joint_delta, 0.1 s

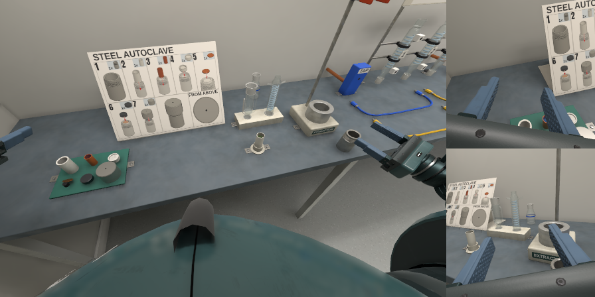R joints -21 34 40 95 -51 60 -92, 410 -458 141, 85 53 6, 51 -84 15, 76. L joints -30 53 41 129 -130 42 -3, 449 439 223, 95 -1 -32, -12 -94 -32, 60. Torso joints 428. Base. Head -7 49. Camera 106 -9 492, 65 -7 -76, -11 -99 0

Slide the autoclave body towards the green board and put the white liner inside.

R422513502566428371608500 L559480434497426601636500 B500500500
